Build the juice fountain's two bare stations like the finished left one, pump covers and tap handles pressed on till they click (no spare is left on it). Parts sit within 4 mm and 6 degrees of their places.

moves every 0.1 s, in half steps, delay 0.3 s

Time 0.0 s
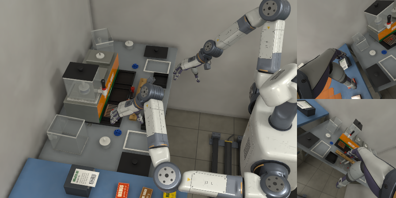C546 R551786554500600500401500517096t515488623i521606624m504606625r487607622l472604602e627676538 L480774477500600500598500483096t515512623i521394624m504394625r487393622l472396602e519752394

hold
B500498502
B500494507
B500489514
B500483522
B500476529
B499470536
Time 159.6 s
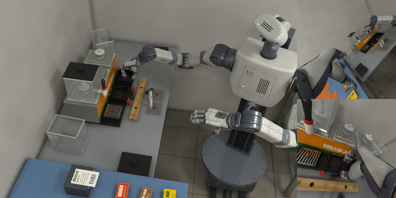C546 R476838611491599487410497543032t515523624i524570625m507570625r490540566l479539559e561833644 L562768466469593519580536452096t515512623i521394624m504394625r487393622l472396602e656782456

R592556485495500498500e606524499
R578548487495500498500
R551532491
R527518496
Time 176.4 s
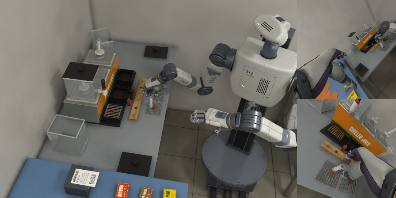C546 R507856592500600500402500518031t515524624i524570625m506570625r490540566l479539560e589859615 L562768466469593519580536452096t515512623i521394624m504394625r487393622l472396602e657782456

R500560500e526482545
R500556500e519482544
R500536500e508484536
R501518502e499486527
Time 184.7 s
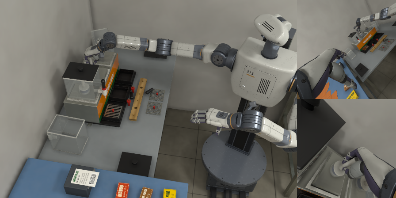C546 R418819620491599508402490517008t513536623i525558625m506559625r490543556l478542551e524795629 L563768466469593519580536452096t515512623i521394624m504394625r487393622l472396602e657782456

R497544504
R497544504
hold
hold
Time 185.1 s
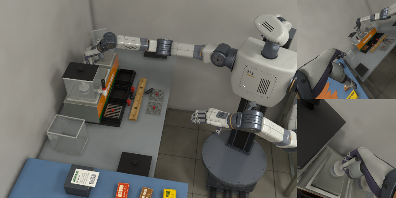C546 R418820620491599508402490517008t512536623i525558625m507560625r490543556l478542551e524795629 L563768465469593519580536452096t515512623i521394624m504394625r487393622l472396602e657782456

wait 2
R498526501501500497500t502509498i499495499m499495498
R498518501t500501500i500499500m500499500
R498510501499500498500t500498500i500502500m500502500
R498500501t500496500i500504500m501505500
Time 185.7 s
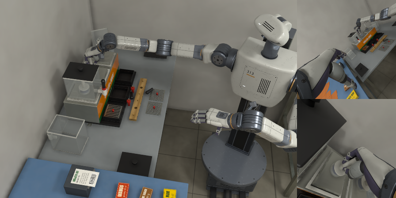C546 R418821620491599508402490517008t512536623i525558625m507560625r490543556l478542551e524796629 L563768465469593519580536452096t515512623i521394624m504394625r487393622l472396602e657782456

R500478500t501491501i500511500m500510500r500499502l500499501
R500452500t503489501i500511500m500509500r500496504l501498505
R500426500t503492501i499507500m500505500r500499505l500499504
R502414499t502497501i499502500m500501500r500499503l501498504
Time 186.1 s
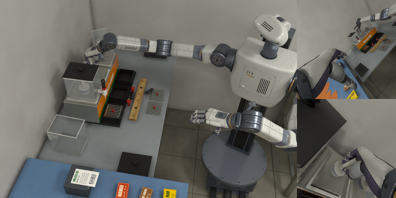C546 R418820620491599508402490517012t511534623i525560625m507562626r490543556l478542551e525796630 L562768466469593519580536452096t515512623i521394624m504394625r487393622l472396602e657782456

R508422498i499499500r500501505l500499504
R518440496l501499504
R531460492
R546472489r500500502
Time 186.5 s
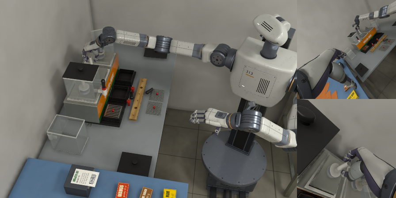C546 R418808620491599508402490517031t514524624i524570625m507570626r490541560l478540555e523788630 L562768466469593519580536452096t515512623i521394624m504394625r487393622l472396602e657782456

R565484487l500500501
R575494486r500499501
R579514485499498498500r500499501e521574503
R576530482499496498500
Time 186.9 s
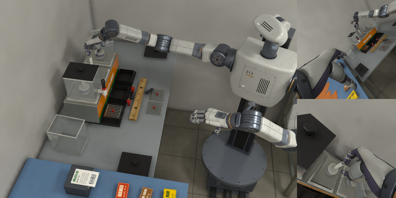C546 R424798619491599508402490517029t514525625i524569625m507569626r490541564l479539559e523790630 L562768466469593519580536452096t515512623i521394624m504394625r487393622l472396602e657782456

R576552477498494496500
R578566474498492496500
R581578470499492494500
R581580470499492494500
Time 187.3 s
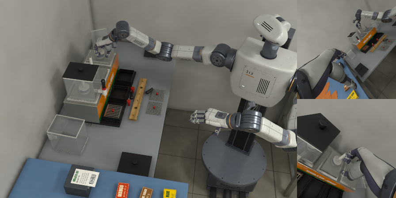C546 R439800616491599507402490516029t514525625i524569625m507569626r490540566l479539559e528806630 L562768466469593519580536452096t515512623i521394624m504394625r487393622l472396602e656782456

R583582470497492495500
R583582470498492496500
R583580470498492496500
R583580470497490495500e577564503
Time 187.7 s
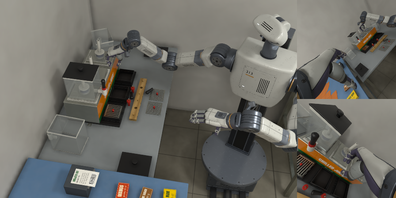C546 R455813610493600506401492511029t514525625i524569625m507569626r490540566l479539560e537823629 L562768466469593519580536452096t515512623i521394624m504394625r487393622l472396602e656782456

R581578470497490495500
R581580470497492495500
R581578470497492495500
R583580470497492495500
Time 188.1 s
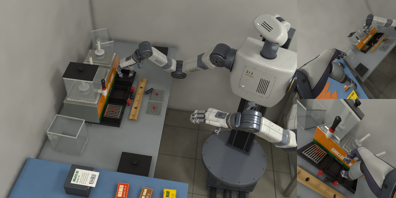C546 R471829604494600504400494506029t514525625i524569625m507569626r490540566l479539560e551838628 L562768466469593519580536452096t515512623i521394624m504394625r487393622l472396602e656782456

R583578470498492496500
R581578470496492497500
R579576471496492497500
R578576472498492496500e604514504
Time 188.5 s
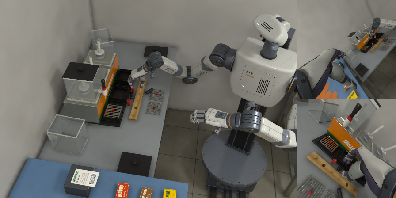C546 R487845598497600503400497500029t514525625i524569625m507569626r490540566l479539560e569849628 L562768466469593519580536452096t515512623i521394624m504394625r487393622l472396602e656782456

R568564475498492496500e582494528
R555552481498494496500e559478550
R532530489e529474548
R514514496499498498500e508480531
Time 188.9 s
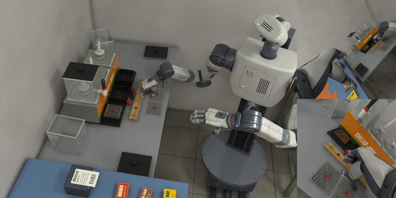C546 R503860592499600501400499495029t514525625i524569625m507569626r490540566l479539560e590854627 L562768466469593519580536452096t515512623i521394624m504394625r487393622l472396602e656782456

Re501490515
R500502500
hold
hold
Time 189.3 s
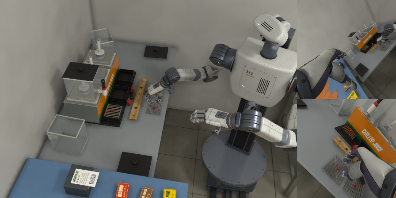C546 R511867589500600500400500492029t514525625i524569625m507569626r490540566l479539560e598850635 L562768466469593519580536452096t515512623i521394624m504394625r487393622l472396602e656782456

R500500500
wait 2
R502520499t501504499i500498499m500498499
R504538498501500502500t501511497i499495499m499495498r500500498l500500498e519494513
R504552498t501505499i500498500m500498499r499500500l501500500e518486525
R502550499t501509498i499496500m500496499r500500498l500501498e514488520
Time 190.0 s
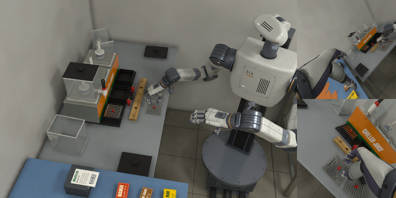C546 R511867589500600500400500492029t514525625i524569625m507569626r490540566l479539560e598850636 L562768466469593519580536452096t515512623i521394624m504394625r487393622l472396602e657782456

R500536500t501513496i499494498m500494498r500500497l501500497
R500518500t500495501i500501500m500502501r500500501l500500501
R500504500i501503501m500503502l500500502
Rt499486504m500504502r500500502l500500502
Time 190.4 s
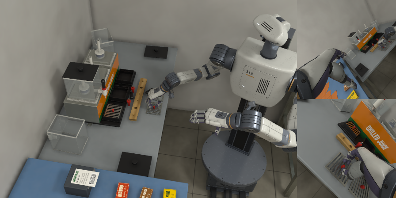C546 R512877589500600501400500492016t516534623i523565625m506565624r490540565l479539558e601848639 L562768466469593519580536452096t515512623i521394624m504394625r487393622l472396602e657782456

Rt499494502r500500501l500500501
Rt500499500
hold
hold
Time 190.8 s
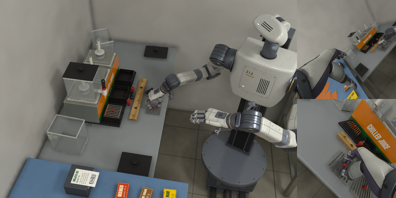C546 R512878589500600501400500492024t515527624i524566625m506567625r490540566l479539559e602848639 L562768466469593519580536452096t515512623i521394624m504394625r487393622l472396602e656782456

hold
hold
R497500499
R495500498
R495500498
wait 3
Rt500504500i500495500m500495500
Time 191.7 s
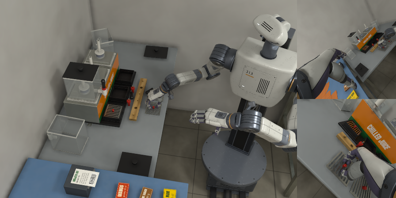C546 R511878589500600501400500492024t515527624i524566625m506567625r490540566l479539560e601848639 L562768466469593519580536452096t515512623i521394624m504394625r487393622l472396602e656782456

hold
Ri500494500m500495500
Rt500503500i500494500m500495500
Rt500503500i500494500m500495500
Ri500494500m500495500
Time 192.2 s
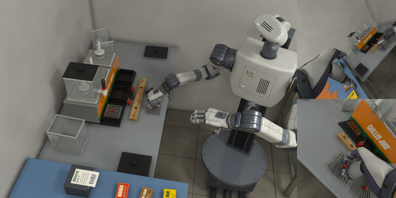C546 R511878589500600501400500492017t515531624i524562626m506562625r490540566l479539560e601848638 L562768466469593519580536452096t515512623i521394624m504394625r487393622l472396602e656782456

Rt500503501i500494500m500495500
Rt499503501i500499500m500495500
Rt499504500m500495500
R500502500t500503499i499496499m500499499
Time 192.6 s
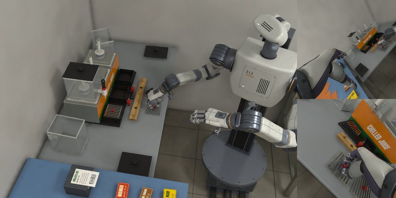C546 R511878589500600501400500492008t516534624i524556626m506557625r490540566l479539560e601848638 L562768466469593519580536452096t515512623i521394624m504394625r487393622l472396602e656782456

Rt501508497i499494498m500497498r500500498l500500499
Rt501507497r500500497l501500497
R500492500t501508497
R500478500m499496498r500500497
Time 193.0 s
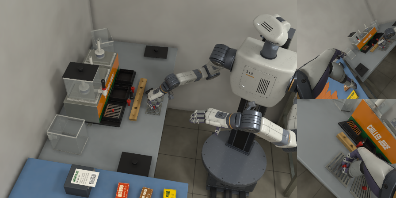C546 R511878589500600501400500492005t515534625i524554626m506555626r490540566l479539560e601848638 L562768466469593519580536452096t515512623i521394624m504394625r487393622l472396602e656782456

R500466500t501509498r500500497l501500497
R500462500
R500470500i499495499r500500497
Rt501510497m500495498r500501497l500500498
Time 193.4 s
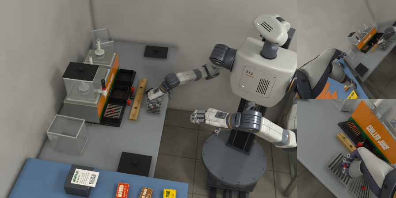C546 R511876589500600501400500492003t515535624i524553625m506555625r490540562l479539557e600848639 L562768466469593519580536452096t515512623i521394624m504394625r487393622l472396602e656782456

Rt501511496i498494498m500494497
Rr500501498l500501498
Ri498493498m500493497r500501498
R496498502
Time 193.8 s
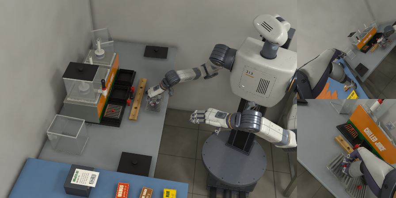C546 R511871589500600501400500492002t516536624i525552626m506555625r490540559l479539554e598848639 L562768466469593519580536452096t515512623i521394624m504394625r487393622l472396602e656782456

R481488511501500502500
R460476523502498504500t501512496r499501499l500501499
R436464537503496507500
R418456547503496507500
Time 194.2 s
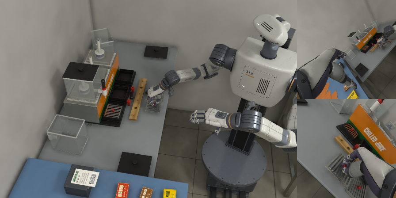C546 R510871589500600501400500492002t516536624i525552626m506554625r491541557l479540552e598848639 L562768466469593519580536452096t515512623i521394624m504394625r487393622l472396602e656782456

R408450554504496509500e435470526
R407448555505496511500e434468525
R408452554505496511500e439468520
R409454552504498509500
